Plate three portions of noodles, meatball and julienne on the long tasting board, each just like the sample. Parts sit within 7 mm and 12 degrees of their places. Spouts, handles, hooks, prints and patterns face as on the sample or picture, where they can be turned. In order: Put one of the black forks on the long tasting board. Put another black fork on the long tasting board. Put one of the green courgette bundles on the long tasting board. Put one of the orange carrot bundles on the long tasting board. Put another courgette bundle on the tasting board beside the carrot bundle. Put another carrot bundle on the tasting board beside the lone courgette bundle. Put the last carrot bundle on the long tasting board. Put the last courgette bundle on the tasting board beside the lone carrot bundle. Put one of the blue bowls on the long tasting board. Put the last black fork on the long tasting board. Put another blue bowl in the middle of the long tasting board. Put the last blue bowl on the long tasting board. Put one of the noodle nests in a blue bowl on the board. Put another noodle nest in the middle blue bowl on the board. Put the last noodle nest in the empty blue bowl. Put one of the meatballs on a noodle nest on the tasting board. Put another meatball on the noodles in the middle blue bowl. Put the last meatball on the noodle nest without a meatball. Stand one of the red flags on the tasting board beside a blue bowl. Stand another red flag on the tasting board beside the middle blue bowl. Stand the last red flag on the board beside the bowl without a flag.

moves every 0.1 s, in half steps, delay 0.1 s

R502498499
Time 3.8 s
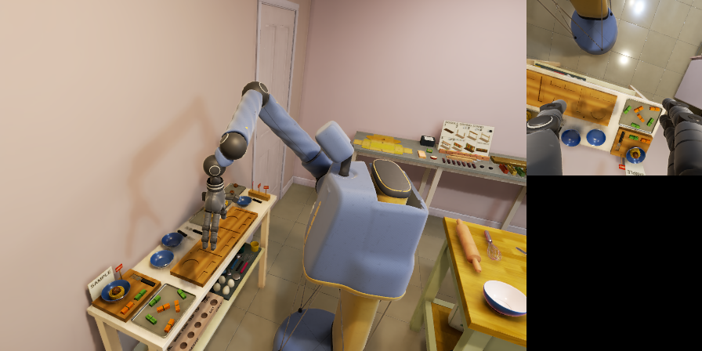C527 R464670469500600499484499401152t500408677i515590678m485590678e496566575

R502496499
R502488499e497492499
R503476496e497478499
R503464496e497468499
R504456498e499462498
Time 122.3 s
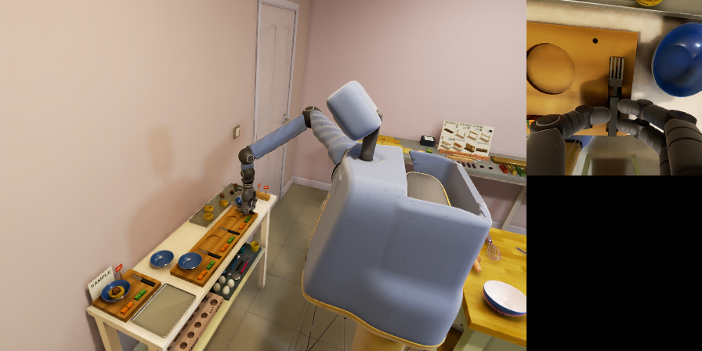C527 R489740600502600505538495592009t500483659i515515660m485514660e573605639

R501504497t500501500i500499500m500499500
Rt500499500i500501500m500501500
Rt500498500i500502500m500502500
Rt500497500i500503500m500503500
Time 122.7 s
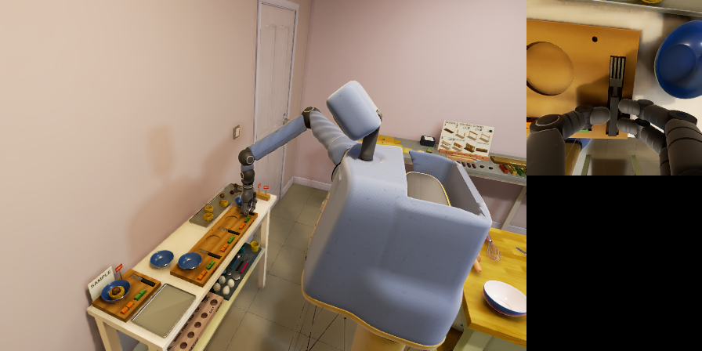C527 R489741600502600505538495592011t500482659i515516660m485516660e573606639

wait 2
Rt500498501
Rt500498501
Rt500498501
hold
Rt500498501
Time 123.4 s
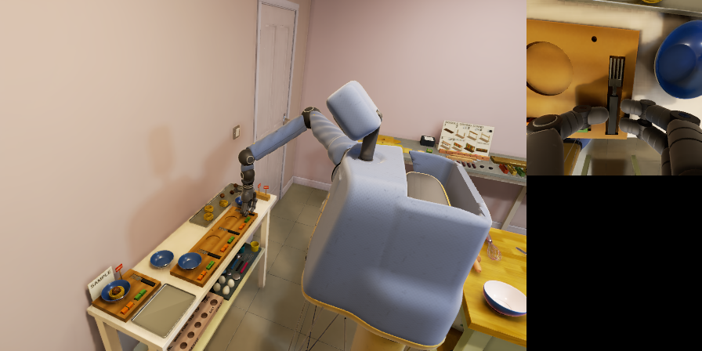C527 R489741600502600505538495592016t500480658i515518661m485518660e573606639

hold
R503494496
R503482496
R500464500501502502500t500500501
R496442514500510500500t500501500
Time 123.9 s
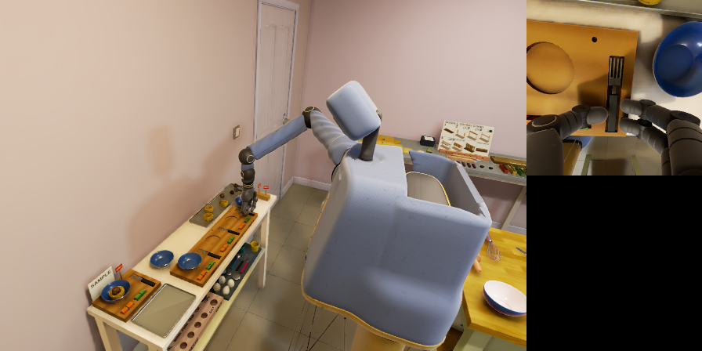C527 R489738601502600505539495592017t500479659i515518661m485518660e574605639

R492430532500520500500t500497499i500504499m500504499e523476501
R482440560498540501500t500488500i500513499m500513499e523482501
R476462583496556502500t500484503i500520507m500520507e524496503
R473482594496562502500t500483512i500521517m500521517e518508504
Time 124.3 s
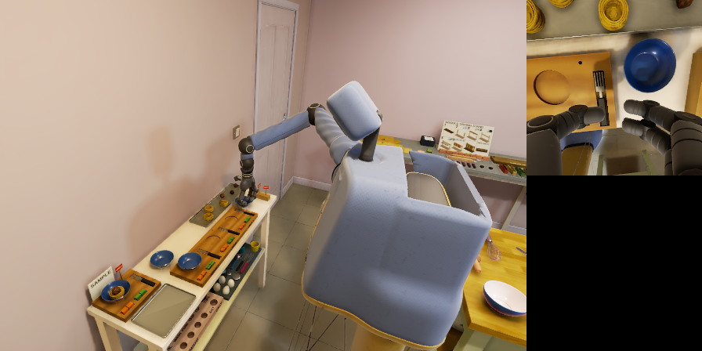C527 R486726613502600502562497578039t500469660i515530662m485530662e580601639

R472494592497558504500t500475516i500526516m500526516e508510502
R477500576499550503500t500473512i500527509m500527509e500506500
R484502559501540502500t500478506i500520503m500520503
R491506534501524502500
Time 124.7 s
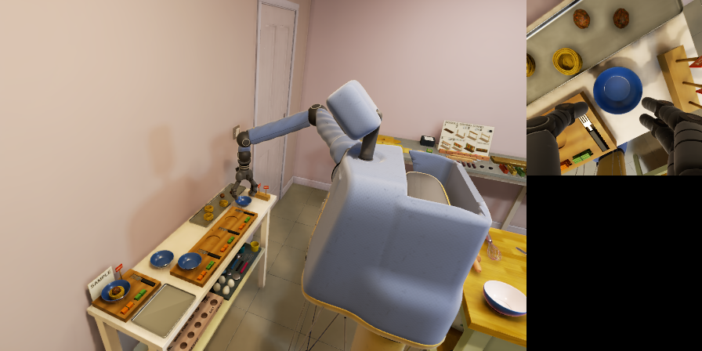C527 R481726630501600500587499550101t500438676i515562678m485562678e581602639

R496512514501510502500t500486501i500505500m500505500
Rt500491501i500499500m500499500
R501502497t500500499i500502500m500503500
hold
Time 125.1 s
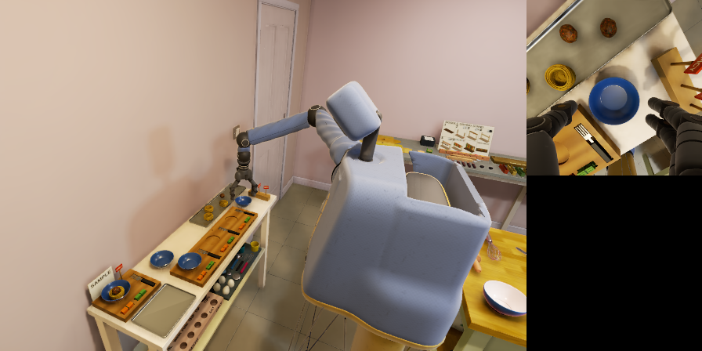C527 R480729632500600500589500546115t500429677i515566678m485566678e581603640

hold
Rm500501500
Ri500501500
R501498497e496494500
R501512497501502502500
R501526497
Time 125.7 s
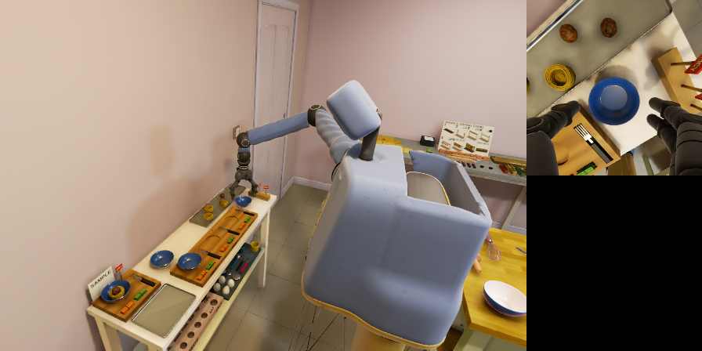C527 R480730632500600500589500546114t500431676i515567678m485568678e580602640

R504536498
R502532499
R501528497
R503520496
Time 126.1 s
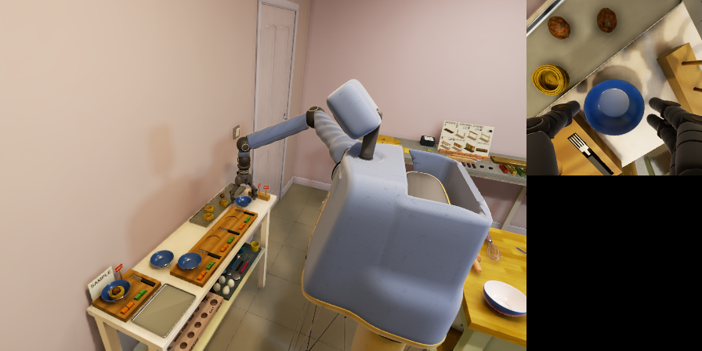C527 R480737632500600500589500545114t500431676i515567678m485568678e579606640

R501508497
R501500497500500500500
hold
Rt500504500i500497500m500496500
R501496497t500512500i500489500m500489500
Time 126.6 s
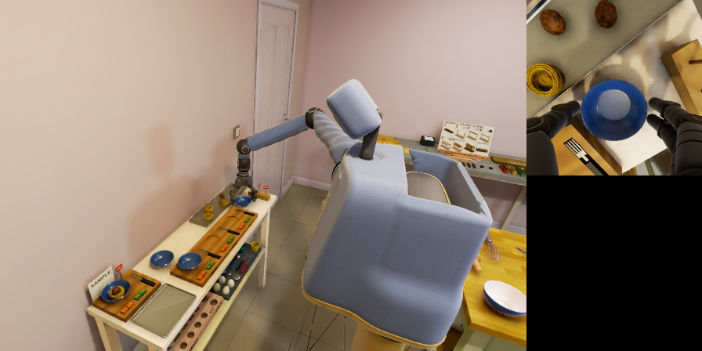C527 R480739632500600500589500545114t500431676i515567678m485568678e578606640

Ri500489500m500489500
Rt500505500i500499500m500499500
Ri500498500m500498500
Rt500508500i500493500m500492500
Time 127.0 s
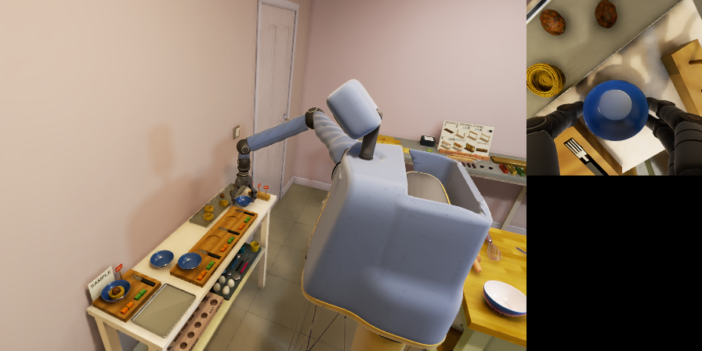C527 R480739632500600500589500545096t500441676i515560678m485560678e578606640

Rt500517499i500484499m500484499
Rt500518499i500485499m500484499
Rt500520499i500483499m500482499
Ri500484499m500483499
Rt500516499i500487499m500486499
Rt500513500i500489500m500488500
Rt500511500i500490500m500489500
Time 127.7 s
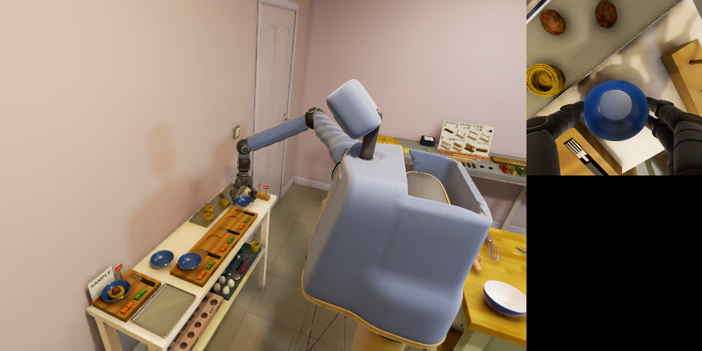C527 R480739632500600500589500545090t500443677i515556678m485556678e578606640

R501492497t500509500i500492500m500491500
R500478496
R499460489
R488446461t500511500i500491500m500490500
R478444428e469478494
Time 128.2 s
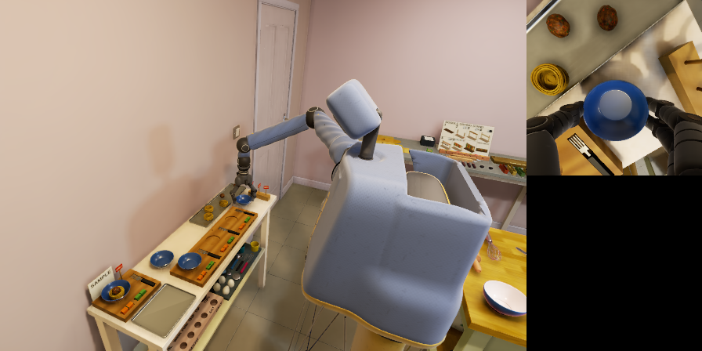C527 R480734631500600500589500545091t500443677i515556678m485556678e579604640

R466454398e450478491
R460468383e436484486
R459484377e428492484
R460490378e418494478
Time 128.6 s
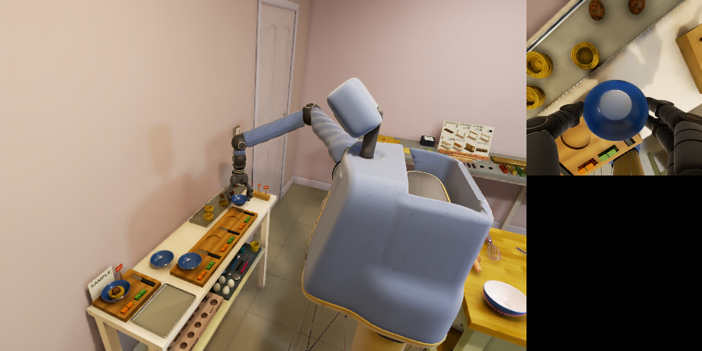C527 R472726609500600501589500545091t500443677i515556678m485556678e566600637

R460492378e417494476
R459494377e412500472
R458494375e411502468
R459498377e408504463
